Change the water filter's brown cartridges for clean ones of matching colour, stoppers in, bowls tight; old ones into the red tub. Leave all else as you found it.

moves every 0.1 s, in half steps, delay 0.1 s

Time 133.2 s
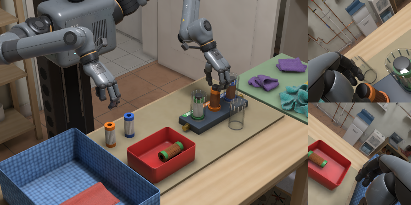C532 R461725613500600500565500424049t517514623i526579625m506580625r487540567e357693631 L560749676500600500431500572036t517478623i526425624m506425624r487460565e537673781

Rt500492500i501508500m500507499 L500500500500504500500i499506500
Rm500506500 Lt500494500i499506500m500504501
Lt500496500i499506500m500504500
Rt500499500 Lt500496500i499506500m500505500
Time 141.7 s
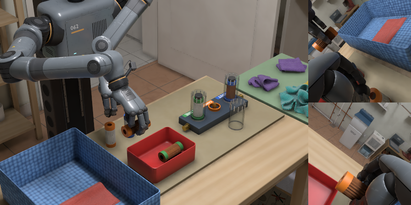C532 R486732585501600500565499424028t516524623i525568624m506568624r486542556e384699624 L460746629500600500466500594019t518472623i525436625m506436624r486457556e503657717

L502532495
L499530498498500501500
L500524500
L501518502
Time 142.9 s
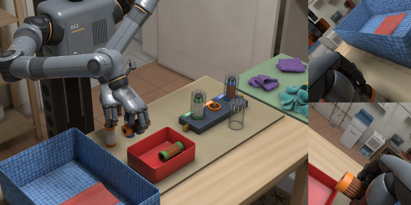C532 R486732585501600499565499424028t516524623i525568624m506568624r486542556e384699624 L461756628500600497466503594019t517472623i525437625m506436624r486457556e503663712

L501524502
hold
L501522502
L501514502
L501502502
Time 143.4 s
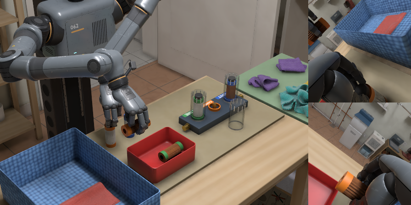C532 R486732585501600499565499424028t516524623i525568624m506568624r486542556e384699624 L461757628500600497466503594019t516472623i525437625m506436624r486457556e503663712

L502486499
Rt508543481r500501500 L503466501e497478514
L505434502e497460527
L509410507500498500500e502452538
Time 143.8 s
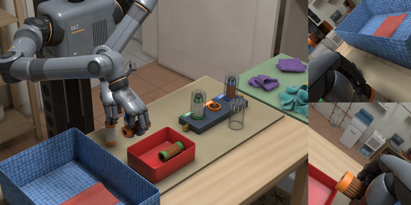C532 R487733584501600500565499424028t517524623i525568624m506568624r486543556e384699624 L461752628500600498466502594019t515472623i525437625m506436624r486457556e503661714

L524398512500494500500e509450550
L539396519500492500500e517454560
L557402525502492499500e525460565
L570410531502490499500e529468570
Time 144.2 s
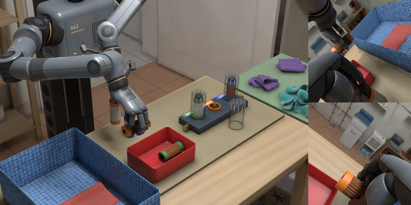C532 R486733585501600500565499424028t518524623i525569624m506568624r486543556e384699624 L467730631499600498462502592019t515472623i525437625m506436624r486457556e505650725

L579422538502488499500e534478573
L587432544501488497500e538486576
Rt505543481 L594444545501490497500e538494576
L599456546502490499500e536500576
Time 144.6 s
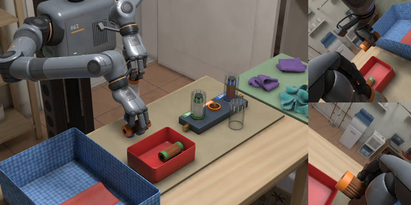C532 R486732585501600500565499424028t518524623i525569624m506568624r486543556e384699624 L485713640500600498454502589019t515472623i525437625m506436624r486457556e513645741

L602468549502488499500e535508574
L607474549502488499500e534514573
L605482550502488499500e531518570
L607490549500488500500e528522567
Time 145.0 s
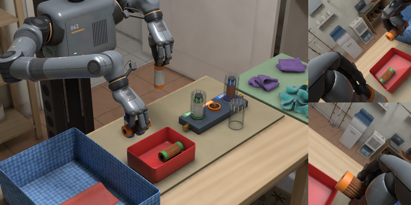C532 R486732585501600500565499424028t517524623i525568624m506568624r486543556e384699624 L508707651500600499447501585019t515472623i525437625m506436624r486457556e521647758

L605502550500490500500e526528563
L605512552502490499500t509458479e524530557
L605522550502488499500e520532552
L601532547502488499500e518534547
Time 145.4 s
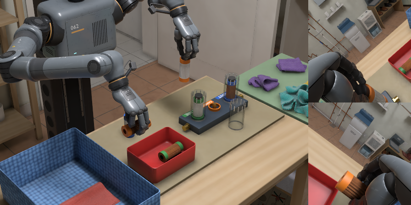C532 R486732585501600500565499424028t517524623i525568624m506568624r486543556e384699624 L531708662500600499440500580019t516472623i525437625m506436624r486457556e527653772

L594544545502490499500e518534540
L589556543499490498500e515534535
L578574536499490498500e516534524
L561588530500492500500e516532513
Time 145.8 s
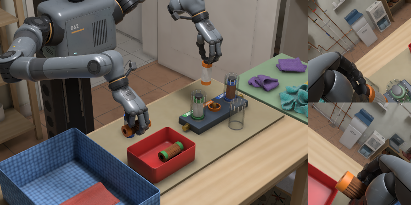C532 R486733585501600500565499424028t517524623i525568624m506568624r486543556e384699624 L552719672500600499434500575019t516472623i525437625m506436624r486457556e530660781

L540586521500494500500e515528505
L521576511e515530501
L508550503e512524498
R501500502 L501524502
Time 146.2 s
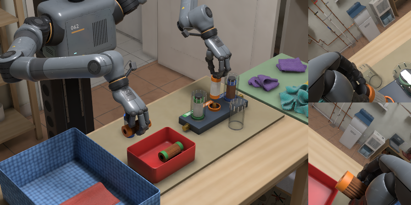C532 R487733585501600500565499424028t517524623i525568624m506568624r486543556e384699624 L560737676500600500431500573019t516472623i525437625m506436624r486457556e534667783

R507510508 L498508501
R519526516t505542481
R534548528500498500500
R543566535501496502500
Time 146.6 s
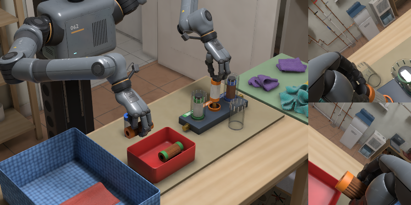C532 R489737587501600500565499424028t517524623i525568624m506568624r486543556e386700624 L560739676500600500431500573019t516472623i525437625m506436624r486457556e534669783

R544578537501496502500
R537576531
R523558521500498500500
R511536511
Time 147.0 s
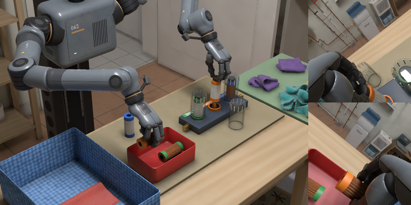C532 R498751594500600500566500425028t517524623i525568624m506568624r486543556e392706624 L560739676500600500431500573019t516472623i525437625m506436624r486457556e534669783

R501518504
R500506500
hold
hold
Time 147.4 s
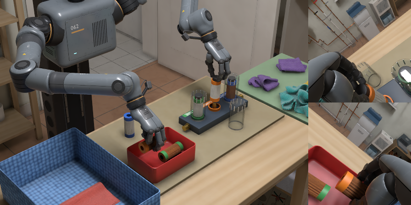C532 R499757595500600500567500426028t517524623i525568624m506568624r486543556e394708624 L560739676500600500431500573019t516472623i525437625m506436624r486457556e534669783

hold
hold
R498496501
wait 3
R499518503 L500512500
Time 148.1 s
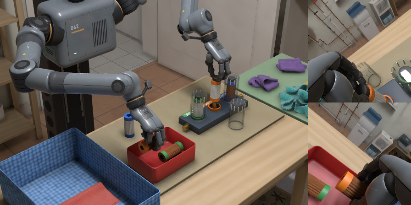C532 R499756595500600500567500426028t517524623i525568624m506568624r486543556e393708624 L560739676500600500431500573019t516472623i525437625m506436624r486457556e534669783

R500536504 L499524498499498498500
R500540504 L499528498
R501532502499498498500 L500524500
R498528501 L500522500
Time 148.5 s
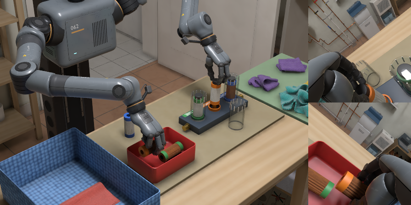C532 R499762596500600500567500426028t517524623i525568624m506568624r486543556e393710624 L560743676501600500431501572019t516472623i525437625m506436624r486457556e535670782

R498524501 L498522501
R498514501 L498522501
L500520500
R500498500
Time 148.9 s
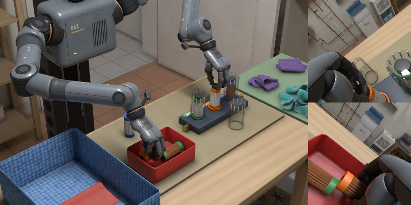C532 R499767596500600500567500426028t517524623i525568624m506568624r486543556e393712625 L560748676501600500431501572019t516472623i525437625m506436624r486457556e536671781

L499504503
hold
hold
hold
L500504500
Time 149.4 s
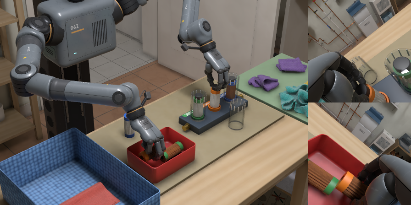C532 R499767596501600500567500426028t517524623i525568624m506568624r486543556e393712625 L560749676501600499431501572019t516472623i525437625m506436624r486457556e536672780

R502500499
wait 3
Rt502523494i499488497m500489497 Lt503477492i499512496m500511495
Rt501500500i500499500m500499500 L500502500t500501500i500501500m500501500
Rt500499500i500501500m500501500 Li500499500m500499500
R500498500t500499500i500502500 L500500500t500501500i500498500m500498500
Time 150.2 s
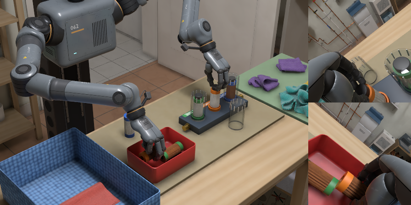C532 R499767596501600500567500426030t517522623i526569625m506569625r486543556e393712625 L560749676501600499431501572021t516473623i525436625m506436624r486457556e536672780

Rt500500499i500502500m500502500 L500498500t500501500i500498500m500498500
R500494500t500499500i500502500m500502500 L500494500i500497500m500497500
R500482500t500492500i501508500m500509500r500498504 L500478500t501507500i501492500m500492500r500501504
R498466501t500491500i501508500m500509500r500497506 L502462499t501511500i501488500m500487500r500503506
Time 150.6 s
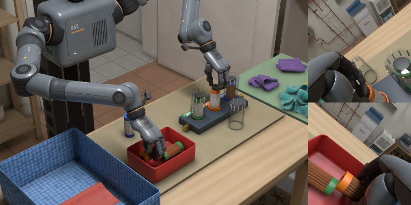C532 R499767596500600500567500426035t517520623i526572625m506572625r486543556e393712625 L560748676501600500431501572026t516475623i525433625m506433625r486457556e536672780

R494444502t500494500m500506500r500498507 L511454489500490500500t501515500i501485500m500484500r500502507
R488428507t500499500i500501500m500501500r500499506 L523456476500476500500t500516500i502484500m500483500r500501506e496476467
R468422517501502502500t500501500r500500504 L544474453501458502500t500512500i501488500r500500504e499476425
R445422525t500502500 L561496436503442501500r500500503e501486390
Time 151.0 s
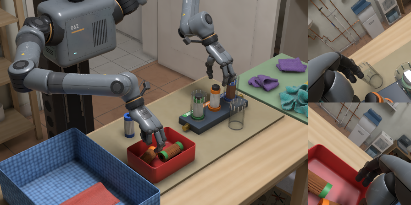C532 R498758596501600500567499426051t517513623i527579625m506580625r487540563e391707624 L562741674501600499427501568054t517488623i527419625m506417625r487460563e535668778

R431426533500502500500r500500501 L565516430502438499500e497500375
R423430538500502500500r500500501 L559526437502442499500
R416436543503504501500 L541530456500460500500
R416440543 L521526477499480498500
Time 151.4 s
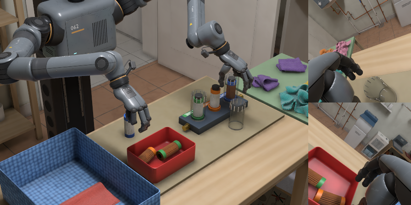C532 R484739603501600499566499425048t517514623i526579625m506579625r487540566e377699625 L576741660499600501404499528072t516498623i528410625m506409625r487460567e535668753

R420446543501502502500 L510516494
R429454538
R450470526
R471484513
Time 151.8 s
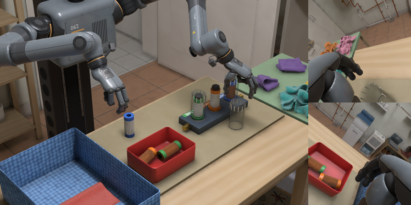C532 R468728611501600499565499424048t517514623i526579625m506579625r487540567e361691630 L579745657500600501402500519072t516498623i528410625m506409625r487460567e535671747

R487494505 L501502497
hold
hold
hold
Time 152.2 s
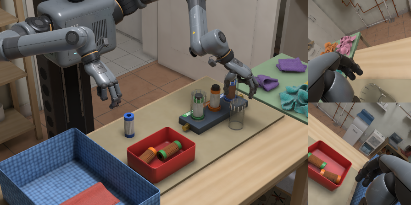C532 R462725613500600500565500424048t517514623i526579625m506579625r487540567e357690632 L579745656500600501402500520072t516498623i528410625m506409625r487460567e535671747

L501516502t500497500i500501499m500503500
L501532504t500495501i500499500m500502500
L501542504498500501500t501485500i500505500m500507499r500500498
L501544502t500496500i500502500m500501500r500500499
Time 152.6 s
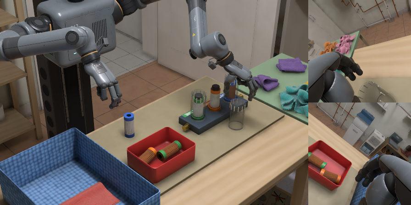C532 R462725613500600500565500424048t517514623i526579625m506579625r487540567e357690632 L579748657500600501402500520069t517495624i527410625m506411625r487460567e535672747

L499538503t501491500i499507500m500505500r500500498e501510491
L498528501t500507500i500499500m500498501r500500501
L499514498m500498500
hold
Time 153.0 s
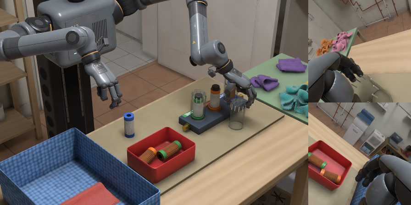C532 R462725613500600500565500424048t517514623i526579625m506579625r487540567e358690632 L579756657500600500402500520057t517488624i527415625m506415625r487460565e536675745

hold
hold
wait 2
L500500500t500495500i500504500m500505500
L500502500
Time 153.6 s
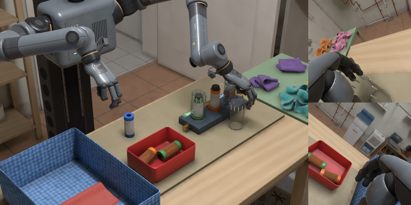C532 R462725613500600500565500424048t517514623i526579625m506579625r487540567e358690632 L580757657500600500402500520066t517495624i527412625m506412625r487460566e536675745

Li500504500m500505500
Lt500496500i500504500m500505500
L498500501t500496500i500504500m500505500
Li500504500m500505500
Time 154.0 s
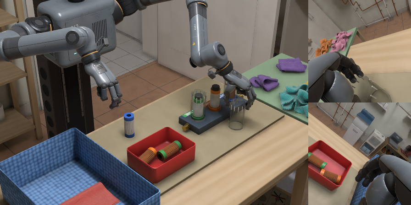C532 R462725613500600500565500424048t517514623i526579625m506579625r487540567e358690632 L580757657500600500402500520056t517490624i527417625m506418625r487460566e536675745

Lt500501500i500505500m500499500
Lt500495500i500502500m500502500
Lt501484498i500506499m500507498r500500498
L500498500t502474496i499510499m500512497r500500497
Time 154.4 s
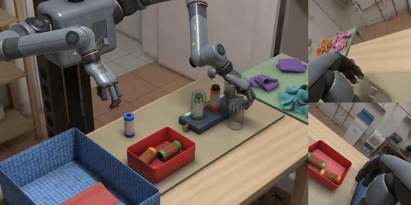C532 R462725613500600500565500424048t517514623i526579625m506579625r487540567e358690632 L579757657500600500402500520054t517490624i527420625m506420625r487460566e536675745

L500484500t502473495i499512498m500512497r500500497
L500464500500496500500t502473495i499514498m500515497r500500497
L501436502500482500500i499515498r500500497
L498412505500462500500r500500497
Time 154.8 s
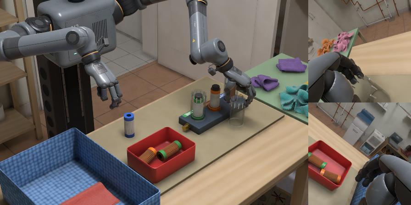C532 R463725613500600500565500424048t517514623i526579625m506579625r487540567e358690632 L579754657500600500402500518050t517487624i527420625m506421624r487460563e536674746

L490398508500440500500t502472495i499514498r500500497e471460470
L482400515502422499500e464462456
L472404528502412499500r500499498e462468457
L462414540502412499500e466472466
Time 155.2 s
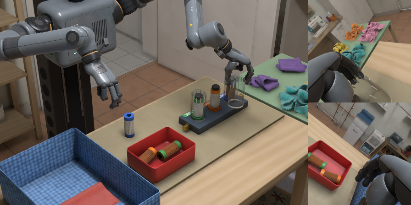C532 R462725613500600500565500424048t517514623i526579625m506579625r487540567e358690632 L577731660500600499405499469050t517487624i526421625m506421625r487460559e530666741

L451426551502412499500e471472479
L444444560502414499500r500499498e477474490
L445476558503426501500e476472494
L454510548503440501500e486482497
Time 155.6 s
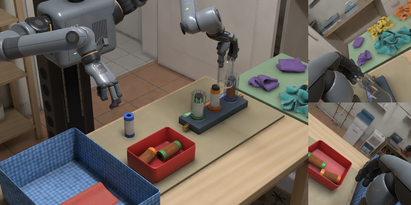C532 R462725613500600500565500424048t517514623i526579625m506579625r487540567e358690632 L566717671501600499443499418050t517487624i526421625m506421625r487458557e524660737

L473552530503460501500e502504493
L491586514503478501500
L498600505503490501500
L501594502
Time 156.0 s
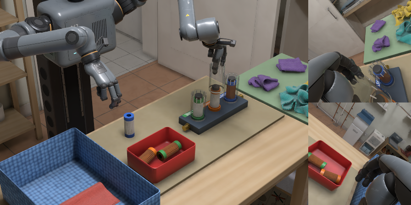C532 R462725613500600500565500424048t517514623i526579625m506579625r487540567e357690632 L560731676500600500466500406050t517487624i526421625m506421625r486458556e524660736

L500568500
L498538501
L498514501
L499504503
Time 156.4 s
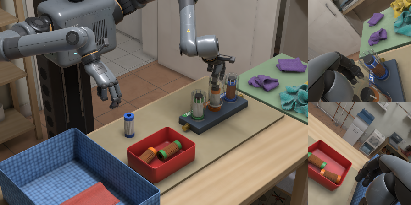C532 R462725613500600500565500424048t517514623i526579625m506579625r487540567e357690632 L560744676500600500466500406050t517487624i526421625m506421625r486458556e526666733

hold
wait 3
L500498500
hold
L500498500
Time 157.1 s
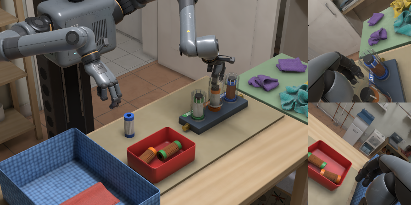C532 R462725613500600500565500424048t517514623i526579625m506579625r487540567e357690632 L561744676500600500466500406050t517487624i526421625m506421625r486458556e526666733

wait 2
L498508501
L497516499498500501500
L497520499
L500518500e498502494
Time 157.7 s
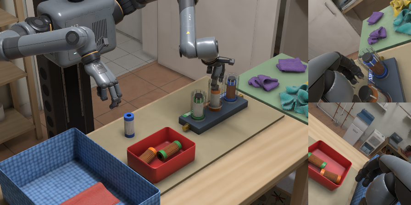C532 R462725613500600500565500424048t517514623i526579625m506579625r487540567e357690632 L560746676500600500466500406050t517487624i526421625m506421625r486458556e527667733

hold
hold
hold
L500504500500522500500t503473495i499513498r500499500
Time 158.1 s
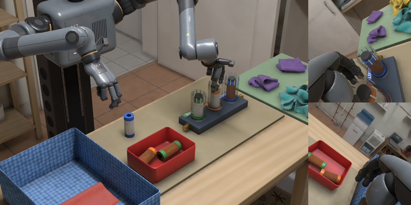C532 R462725613500600500565500424048t517514623i526579625m506579625r487540567e357690632 L560747676500600499466499406050t516487624i526421625m506421625r486458556e526667732

L500504500500546500500
L501504502500572500500t503475496i499512499m500513497
L501504502500592500500t502476496e510470560
L499504503500600500500m500512497
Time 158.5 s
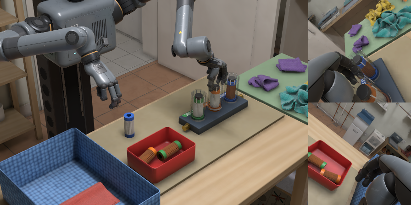C532 R462725613500600500565500424048t517514623i526579625m506579625r487540567e357690632 L560747676500600500432500427050t517487624i526421625m506421625r486457556e528664738

L499504503500602500500t502476496i499511498e531502593
L498506501501602502500e540524605
L498504501499602503500
L498504501498602501500e523532605
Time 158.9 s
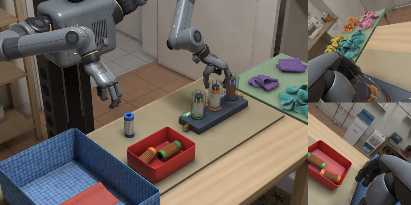C532 R462725613500600500565500424048t517514623i526579625m506579625r487540567e357690632 L560748676500600500400500495050t518487624i527421625m506421625r486457556e533663756

L498504501498602501500t501477496e518542602
L499504503500604500500
L499502503500602500500
L499502503498590501500
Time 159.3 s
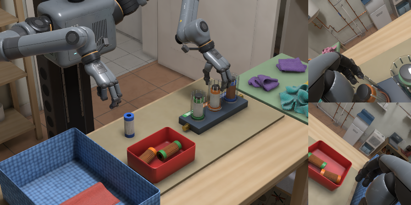C532 R462725613500600500565500424048t517514623i526579625m506579625r487540567e358690632 L560748676500600501418499558050t518487624i527421625m506421625r486457556e536671777

L499502503498578501500
L499502503500570500500
L499502503500568500500
L501504502500566500500e510520494
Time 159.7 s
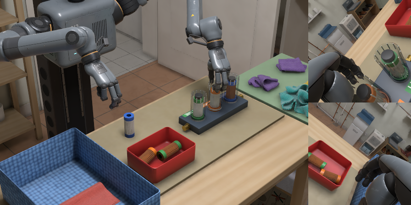C532 R462725613500600500565500424048t517514623i526579625m506579625r487540567e357690632 L560748676500600501473499596050t518487624i527420625m506421625r486457556e536672783

L501504502500566500500e517536489
L501502504501572502500e522548479
L501502502501582502500
L501504502500590500500t500478496
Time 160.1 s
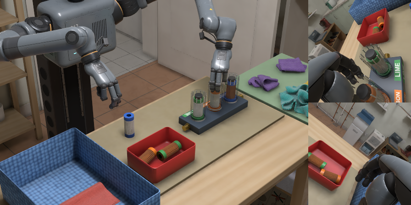C532 R462725613500600500565500424048t517514623i526579625m506579625r487540567e357690632 L560748676500600500526500597050t518487624i527420625m506421625r486457556e539679781

L501502502500596500500
L501502502502600499500
L501504502502602499500e503530402
L501502502500602500500
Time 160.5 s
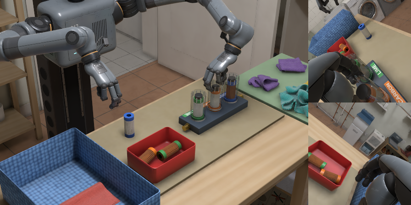C532 R462725613500600500565500424048t517514623i526579625m506579625r487540567e357690632 L560748676501600500584500555050t516487623i527421624m506421625r486457556e543687766

L501500502502600499500e485518399
L501498502502600499500
L501496502502602499500e471506408
L498494501501592497500
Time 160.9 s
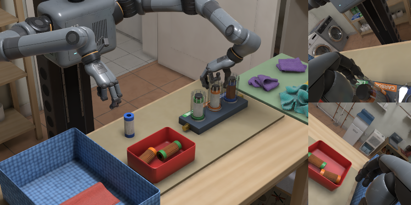C532 R463725613500600500565500424048t517514623i526579625m506579625r487540567e358690632 L560748676500600499600500491050t516487623i526421624m506421625r486457556e540691745

L498494501501574497500e477488451
L499492503501548497500e483478468
L499492503501520497500
hold
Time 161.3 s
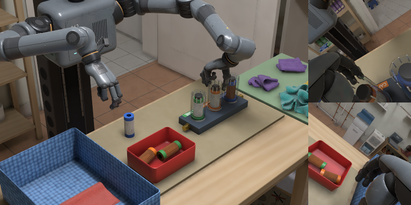C532 R463725613500600500565500424048t517514623i526579625m506579625r487540567e358690632 L560748676499600499579500439050t516488623i526421625m506422625r486457556e535690734

Lt503477496i500510499m500511497
Lt503478497i500509499m500510497
Lt501489499i500504500m500505499
Lt499500500i500500499m500500501
L501490502t500501500i500499500m500499500
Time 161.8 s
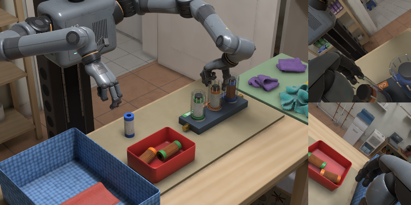C532 R463725613500600500565500424048t517514623i526579625m506579625r487540567e357690632 L560748677499600500579500438051t517489623i526421625m506421625r486457556e535689734

L500490500t500501500i500498500m500498500
L500494500501486497500t500501500i500498500m500498499
L500498500500466500500t500502500i500497500m500497500
L501500502500440500500t500506500i501493500m500492500r500502504e513492529
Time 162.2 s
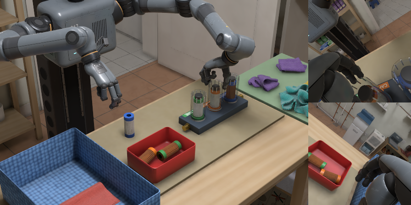C532 R462725613500600500565500424048t517514623i526579625m506579625r487540567e357690632 L560747677500600500581500442056t516491624i527419625m506419625r486457556e535689734

L501500504500416500500r500501505
L501500502500402500500t500502500r500501505
L501500502500398500500i500498500r500501505e522476590
L501498502498398501500r500501505
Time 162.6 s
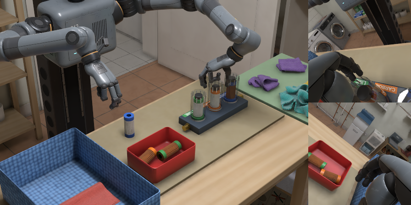C532 R463725613500600500565500424048t517514623i526579625m506579625r487540567e357690632 L560747677501600501600499505068t516496624i527412625m506412625r487458562e539687745

L498498501498398501500r500501504
L498500501500398500500e499468599
L500500500499398498500
L498500501497404499500e484464581
